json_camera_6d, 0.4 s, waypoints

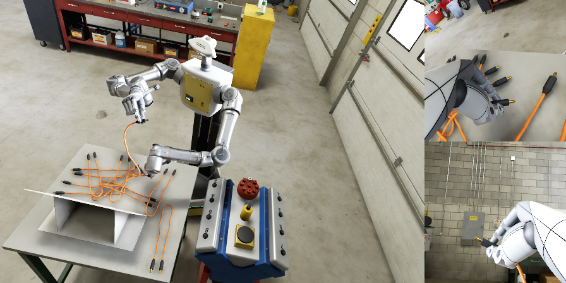R -295 -88 1013, 30 93 -21, -26 -13 -96, 0, tips 17 39 133, 18 59 135, 7 49 68, -11 47 60. L -357 195 1428, -4 70 71, 69 54 -49, 0, tips 17 -41 133, 18 -61 135, 7 -48 68, -11 -47 60. Base. Camera 1200, 14 -73 -66
{"right": {"position": [-0.295, -0.088, 1.013], "rotation": [0.918, -0.342, -0.202, -0.259, -0.129, -0.957], "gripper": 0.000, "thumb": [0.017, 0.039, 0.133], "index": [0.018, 0.059, 0.135], "middle": [0.007, 0.049, 0.068], "ring": [-0.011, 0.047, 0.060]}, "left": {"position": [-0.357, 0.195, 1.428], "rotation": [0.725, -0.465, 0.507, 0.687, 0.535, -0.491], "gripper": 0.000, "thumb": [0.017, -0.041, 0.133], "index": [0.018, -0.061, 0.135], "middle": [0.007, -0.048, 0.068], "ring": [-0.011, -0.047, 0.060]}, "base": [0.000, 0.000, 0.000]}

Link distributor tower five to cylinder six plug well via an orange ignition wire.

{"right": {"position": [-0.340, -0.056, 1.089], "rotation": [0.981, -0.013, -0.196, -0.193, 0.118, -0.974], "gripper": 0.000, "thumb": [0.020, 0.071, 0.118], "index": [0.024, 0.030, 0.119], "middle": [0.007, 0.049, 0.068], "ring": [-0.011, 0.046, 0.061]}, "left": {"position": [-0.333, 0.118, 1.354], "rotation": [0.833, -0.192, 0.520, 0.433, 0.810, -0.395], "gripper": 0.000, "thumb": [0.020, -0.072, 0.118], "index": [0.023, -0.030, 0.118], "middle": [0.007, -0.048, 0.068], "ring": [-0.011, -0.046, 0.060]}, "base": [0.000, 0.000, 0.000]}
